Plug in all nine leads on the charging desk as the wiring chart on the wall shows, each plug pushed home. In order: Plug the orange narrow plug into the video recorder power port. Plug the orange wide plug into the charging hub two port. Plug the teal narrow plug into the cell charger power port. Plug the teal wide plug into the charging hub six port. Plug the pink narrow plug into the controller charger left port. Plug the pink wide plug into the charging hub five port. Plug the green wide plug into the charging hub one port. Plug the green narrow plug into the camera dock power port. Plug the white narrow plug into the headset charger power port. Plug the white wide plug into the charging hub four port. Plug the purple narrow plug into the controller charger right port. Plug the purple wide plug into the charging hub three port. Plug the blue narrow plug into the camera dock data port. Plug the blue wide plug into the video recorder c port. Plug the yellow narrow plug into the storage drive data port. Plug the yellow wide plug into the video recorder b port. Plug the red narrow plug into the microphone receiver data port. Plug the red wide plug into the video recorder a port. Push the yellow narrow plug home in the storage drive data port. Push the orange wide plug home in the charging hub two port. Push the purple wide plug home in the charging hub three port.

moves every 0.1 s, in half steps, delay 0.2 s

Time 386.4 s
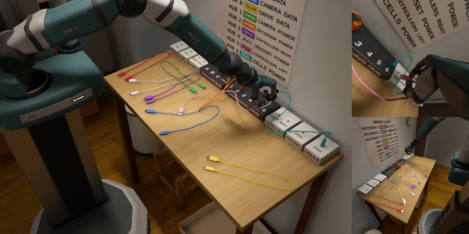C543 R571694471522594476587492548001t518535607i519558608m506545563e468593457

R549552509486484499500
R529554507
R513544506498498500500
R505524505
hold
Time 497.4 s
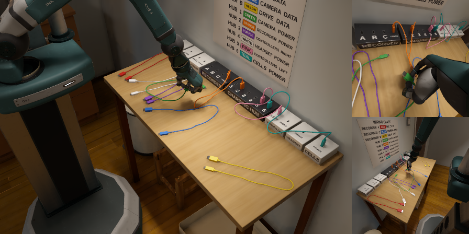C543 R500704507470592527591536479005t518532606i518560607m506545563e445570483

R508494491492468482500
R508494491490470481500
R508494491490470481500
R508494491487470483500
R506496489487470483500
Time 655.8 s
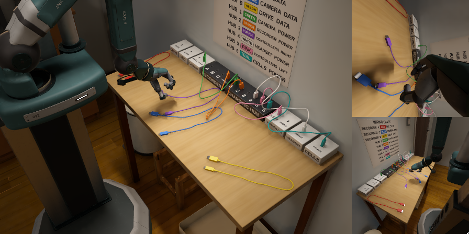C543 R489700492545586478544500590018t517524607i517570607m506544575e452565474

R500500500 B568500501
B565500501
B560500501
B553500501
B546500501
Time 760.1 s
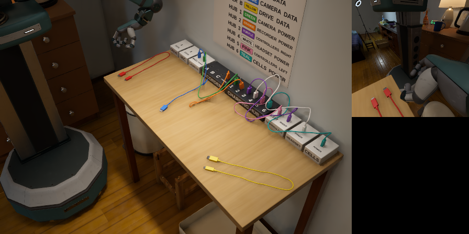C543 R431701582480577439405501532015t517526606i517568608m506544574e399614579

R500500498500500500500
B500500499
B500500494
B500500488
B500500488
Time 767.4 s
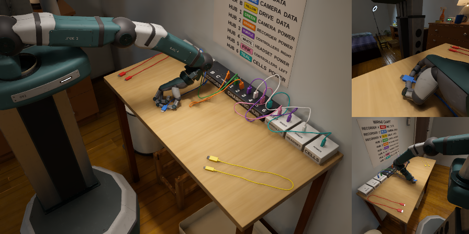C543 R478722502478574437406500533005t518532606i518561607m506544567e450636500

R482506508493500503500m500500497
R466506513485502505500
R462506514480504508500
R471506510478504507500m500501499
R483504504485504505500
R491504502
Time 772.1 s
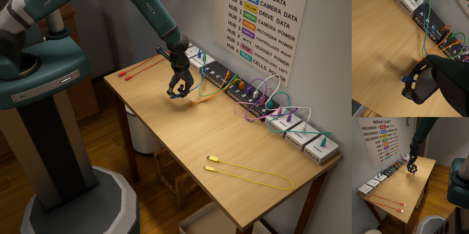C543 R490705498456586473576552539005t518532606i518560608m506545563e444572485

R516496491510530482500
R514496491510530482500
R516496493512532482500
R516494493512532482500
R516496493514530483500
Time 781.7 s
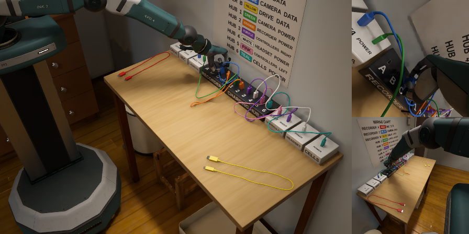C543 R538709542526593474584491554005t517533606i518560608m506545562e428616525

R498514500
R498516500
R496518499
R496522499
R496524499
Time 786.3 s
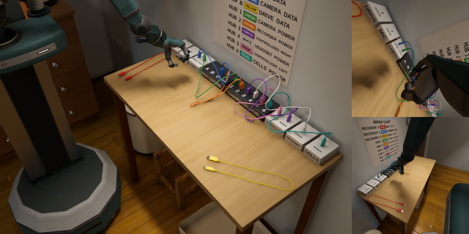C543 R490695537526592471580496560011t517529607i518565608m506544574e413568525

R399512533497486503500
R397512533498486502500
R399512533498484502500
R399512533498482502500
R398512535498480502500
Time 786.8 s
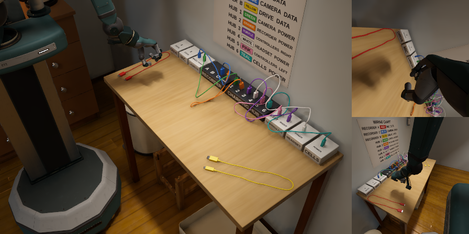C543 R463698545529591472571498570011t517529607i518565608m506544574e407563531

R405510533498482502500
R440506520498488502500
R478502507
R497502503
hold
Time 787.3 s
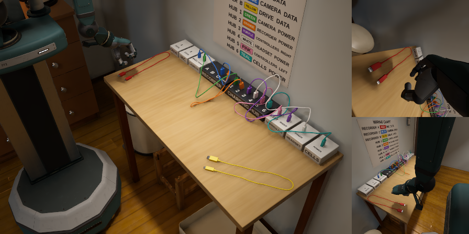C543 R442700552533591474561501579011t517529607i518565608m506544574e404563538

hold
hold
B501500500
B506500500
B514500499
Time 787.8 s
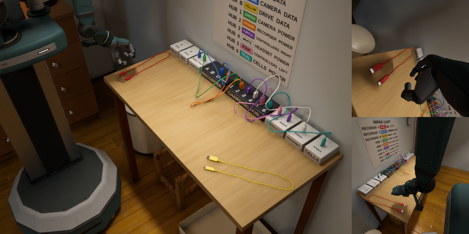C543 R442701552532591475561501579011t517529607i518565608m506544574e404563538

B522500499
B528500499
B534500499
B541500499
B548500499
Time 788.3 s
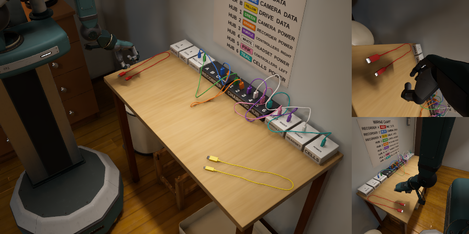C543 R448700544532591474561501579011t517529607i518565608m506544574e411563527

B553500499
B557500498
B562500498
B566500498
B569500498
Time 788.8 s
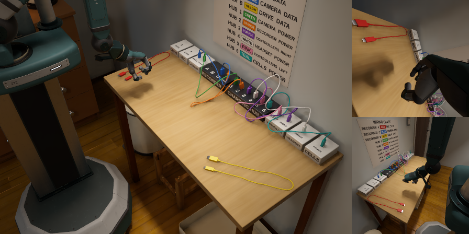C543 R463700520532591474561501579011t517529607i518565608m506544574e427563503

B571500498
B573500498
B573500498
B574500498
B573500498
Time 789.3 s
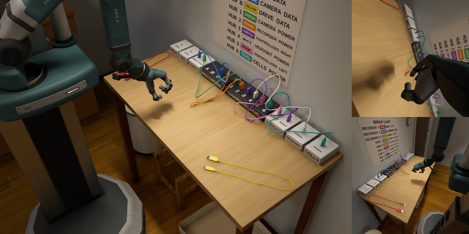C543 R484700488532591474562501579011t517529607i518565608m506544574e448563471

B571500498
B569500498
B566500498
B563500498
B559500498
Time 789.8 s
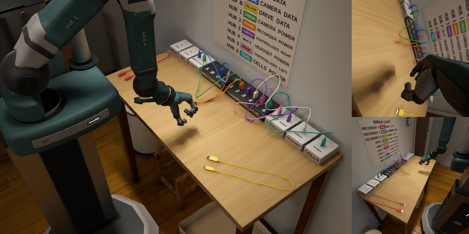C543 R505701455532591474562501578011t517529607i518565608m506544574e469563439

B554500498
B548500499
B543500499
B536500499
B530500499
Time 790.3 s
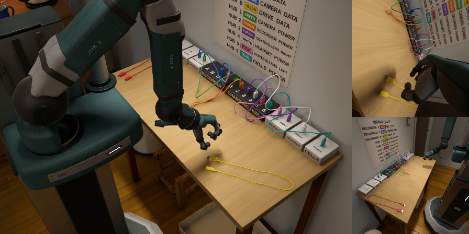C543 R521701430532591474563501578011t517529607i518565608m506544574e484563415

B523500500
B516500500
B508500500
hold
hold
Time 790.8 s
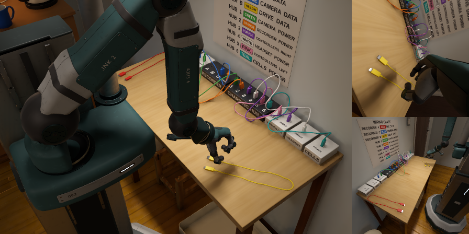C543 R528701418531591474563501578011t517529607i518565608m506544574e490563405

hold
hold
R470514509500494500500
R441528519500490500500
R439538519500488500500
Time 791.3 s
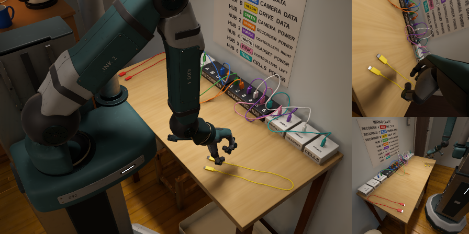C543 R528701419532591474563501578011t517529607i518565608m506544574e490564406

R452544515502492500500
R472544509502496500500
R491536504
R500520502
hold
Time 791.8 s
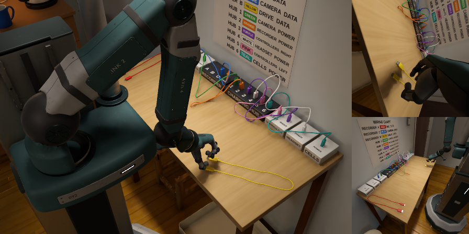C543 R516711422533591477557500582011t517529607i518565608m506544574e495575414

hold
R498500500
R500504500
R507522505504504503500
R513540508505510507500
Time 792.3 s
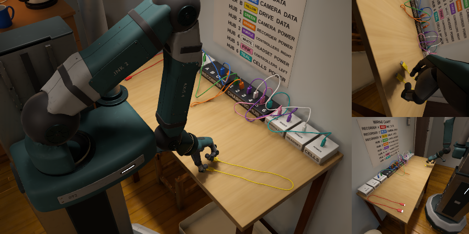C543 R516713422533591477557500582011t517529607i518565608m506544574e495576414

R511542506505508507500
R506532503
R500520502
R498514500
hold
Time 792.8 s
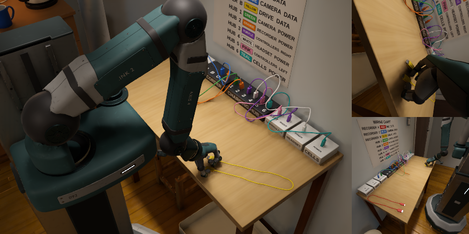C543 R518721424529593479561499579011t517529607i518565607m506544574e499584416

R500512498497500504500
hold
hold
R501512494t500505500i500497502
hold
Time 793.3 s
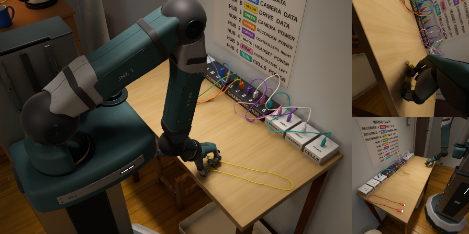C543 R517722425529593480562498579010t517529607i518564607m506544574e499584416

Ri500497501
Rt500503499i500496500
Ri500495500
hold
R500514490t500496500
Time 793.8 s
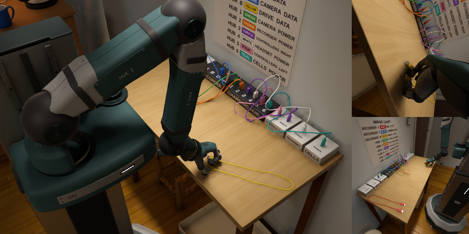C543 R518721425530593480561498579003t517534606i518562608m506544574e499584416

Ri500495500
hold
Rt501500500i500500499
Rt501503499i501499499m500500499
R500514492t501506498i501498499m500500497
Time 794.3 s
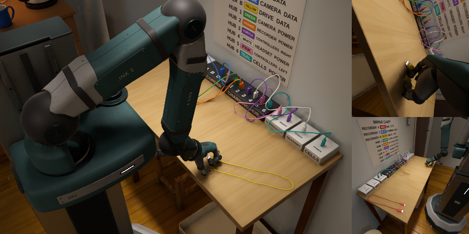C543 R518721425529593480562498579005t517531606i519558607m506544574e499584416

R501512494t500506498i500497500
Rm500500497
Rm500500497
Rm500500497
Rm500500497
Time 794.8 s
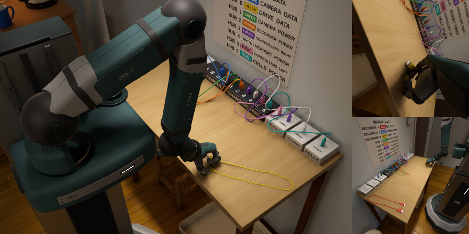C543 R517721424529593480562498579002t518534606i519558606m506544569e499584416

hold
R503512494497500504500m500500497
R503512494502510509500
R503512494509522516500m500500497
R503512493513528519500
R505512493515530519500
R505508493515532517500m500501498
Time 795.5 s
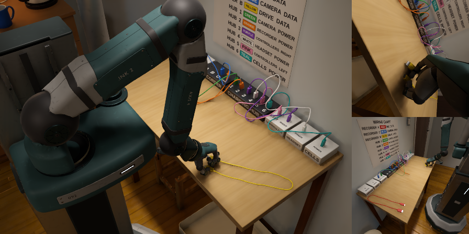C543 R517722425520596483570498572002t517534606i518558607m507544565e499583415

R503506493517532516500
R501506494518532514500
R501506494518532512500
R499506496519532510500
R499506496520532510500
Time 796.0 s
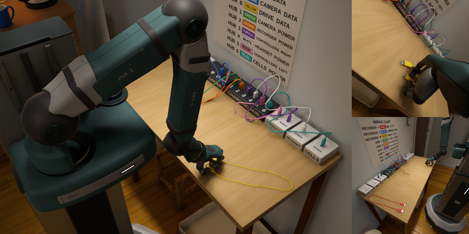C543 R517723424503600495587499549002t517535605i518559607m507545563e499582413

R499506496521532508500
R499506496521532508500
R499504496523532506500
R498504498524532504500
R496504497524530502500
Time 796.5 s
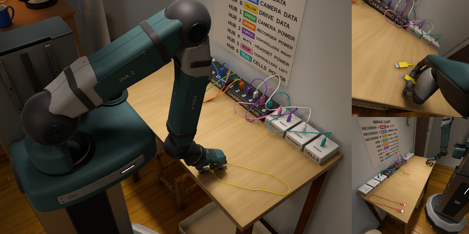C543 R517723425497599514598500522002t517535605i518559607m507545563e501584411

R496506497524530502500
R496506497526530501500
R496506497527528499500i501495497
R496506497527528499500
R498506500529526497500
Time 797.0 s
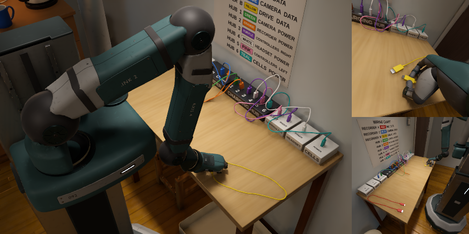C543 R517723425503593537600499494002t517535605i518559607m507545563e503590411

R498506500530526493500
R498506500532524492500t500502500
R498506500532522492500
R498506500532520490500
R498506500533518488500
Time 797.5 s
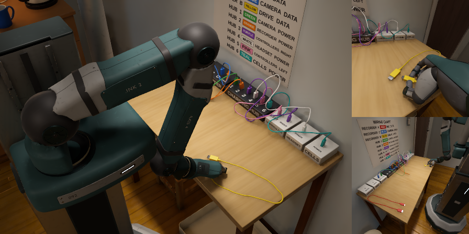C543 R517723426518579558596500472002t518535605i518559607m507545563e506601412

R498506498531516488500
R500506498520510492500
hold
hold
Rt500504499i501494498
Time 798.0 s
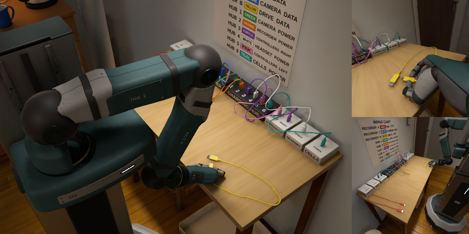C543 R517722426532562572592499460002t518534606i518559606m506544562e507612412

R498506500t500506498i501493497m500501501
Rt500511495i502488493m500500502
Rt501516492i503485490
R498500502m500500501
R500492502t501517491
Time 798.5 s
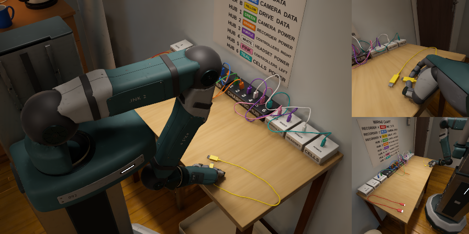C543 R517722426532562571591499460002t518534606i518558607m506544562e507612412

R511482508i503484490
R522474514498498502500t500512494i501487493m500501499
R539462520496496501500t499508496i501491495
R554452518493498503500t499507497i499492495
R560444495489502504500t501507497
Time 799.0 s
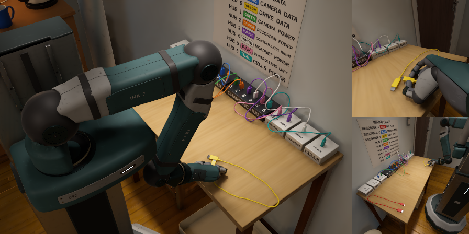C543 R521718428531563571592500460002t518534607i523557607m506545562e506603412

R561442469487506506500
R566450453486508508500
R574462451486508508500
R587470459487508506500t501509496i502492495
R587476470489504506500t501510495i502490494
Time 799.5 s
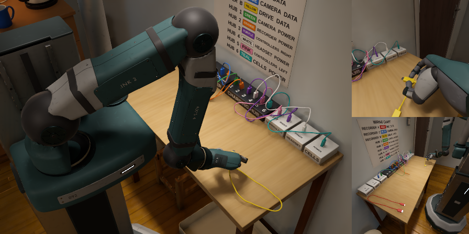C543 R537705423531572563590500456003t517534607i518557607m506545562e503580401

R556484482493502505500t501512494i502489493
Rt501514493i502487492
Rt501513494i502488493
R501500496t501508496i502492495
Ri497493496
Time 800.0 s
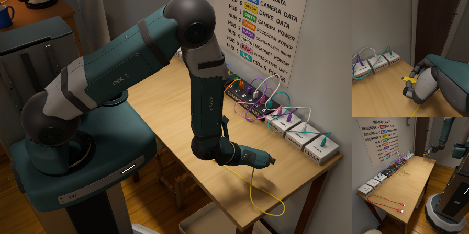C543 R551701418529577557589500454002t517534607i521557607m506545562e501575397

hold
B500500504
B500500508
B500500507
B498500503
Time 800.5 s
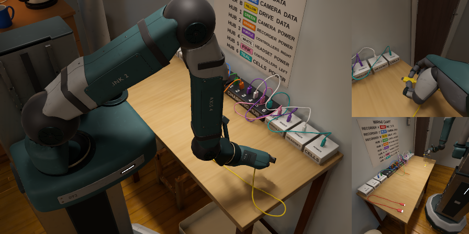C543 R551701418529577557589500454002t517534607i520557607m506545562e501575397

R498500500500500500500 B493500501
B488500500
B482500500
R500500500 B476500500
B470500500
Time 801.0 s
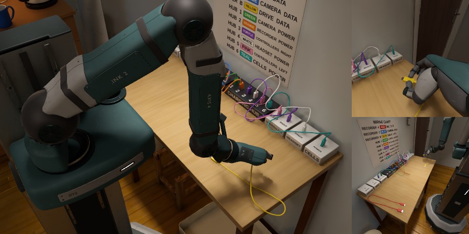C543 R549701423529577557589500455002t517534607i520557607m506545562e498575402

B465500500
B460500500
B455500500
B450500500
B446500500
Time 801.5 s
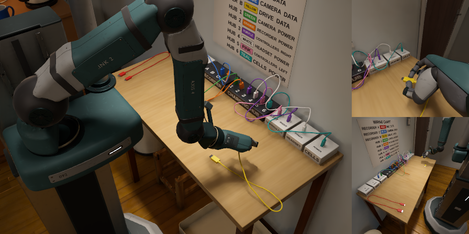C543 R539701438529577557589500455002t517534607i520557607m506545562e488575418

B442500500
B439500500
B436500500
Rt502508496 B433500500
B430500500
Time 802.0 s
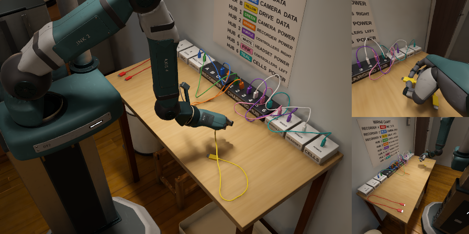C543 R523701463529577557589500455002t517534607i520557607m506545562e471575445

B428500500
B427500500
B425500499
B425500499
B425500500
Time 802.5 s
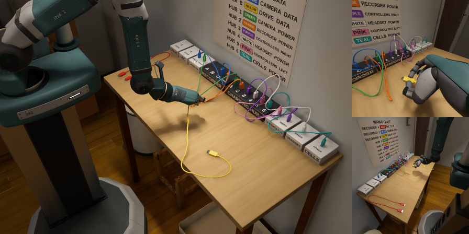C543 R502701495529577557589500455002t517534607i520557607m506545562e449575477

B425500500
B426500500
B427500500
B429500500
B431500500
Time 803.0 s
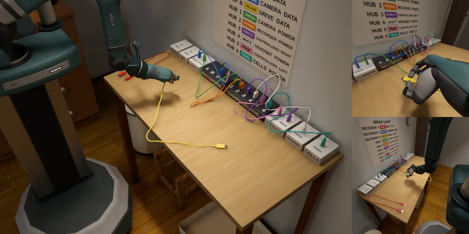C543 R480701529529577557589500455002t517534607i520557607m506545562e428575511

B433500500
B436500500
B439500500
B442500500
B446500500
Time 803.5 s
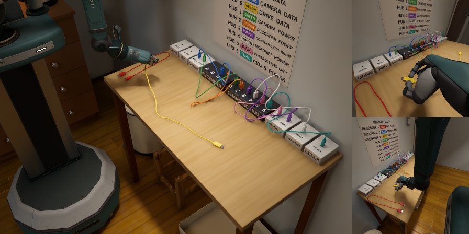C543 R460701559529577557589500455002t518534607i520557607m506545562e408575540

B451500500
B456500500
B460500500
Rt502508497 B465500500
B471500500
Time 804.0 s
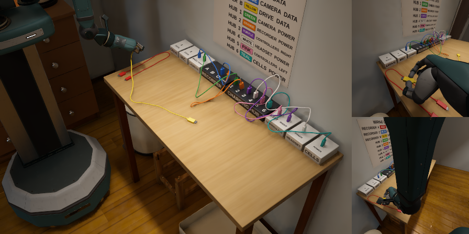C543 R445701582529577557589500455002t518534607i520557607m506545562e394575562

B476500500
B482500500
B488500500
B494500500
hold
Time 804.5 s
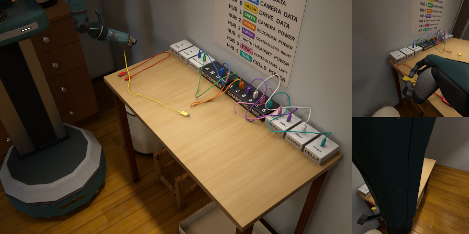C543 R438701593529577557589500455002t518534607i520557607m506545562e388575571

hold
hold
hold
R543504490491498504500
R584508478482496507500
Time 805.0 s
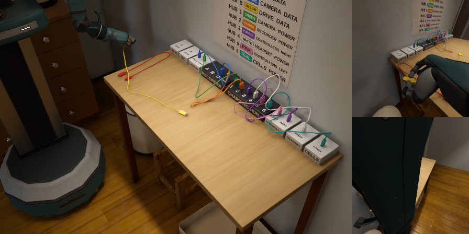C543 R438701594529577557589500455002t518534607i520557607m506545562e388575572

R592504478476490507500t502509496i500492495
R581498482472484507500t502510495i501491494
R568490487471480504500t502512494i502489493
R555488491471476502500t502514492i503488492
R546486495473476503500t502515492i500486491
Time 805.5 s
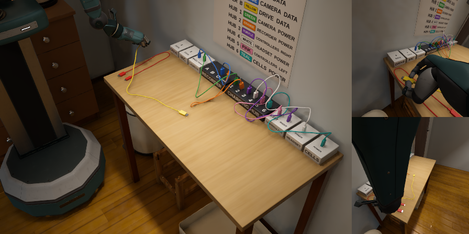C543 R457702589520588544593497464002t519534607i520557607m506545562e389576568

R542486496473476503500t502512494i498489493
R539486498473474503500t501508496i501494496
R537486499475474501500
R535486501475474501500
R535486501475472501500
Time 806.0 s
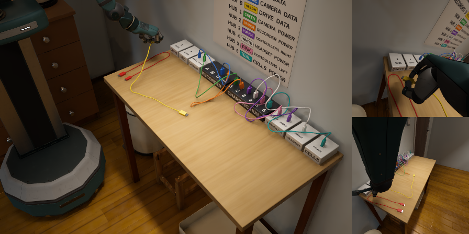C543 R468699588509597524599493488002t519534607i518557607m506545562e389576567

R534486503475472501500
R536486503477472501500
R536488505477472501500
R535490507478472500500
R536490512478472498500
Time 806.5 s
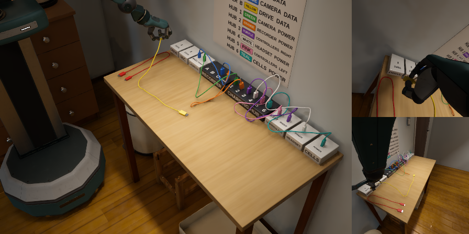C543 R478696588505600503599495515003t519534607i519557607m506545562e391579568

R536490513478470498500
R537492518478470496500t501509495i502492495
R540496524481470494500t500509496i501492496
R543502531481470492500t500510495i502491495
R544512536482470490500t500512494i502489494
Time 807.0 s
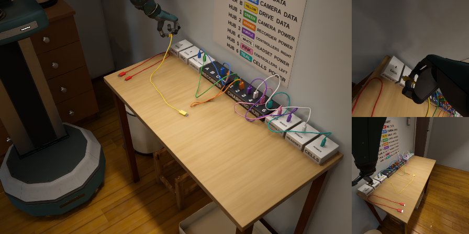C543 R488694591509598484591499542003t519534607i519557607m506545562e393586571

R540534535486476491500t501514493i503488493
R533554529491482494500t501515492i503487492
R523554519495490497500t501517490i503485490
R512542511
R505524505t501515492i503486492
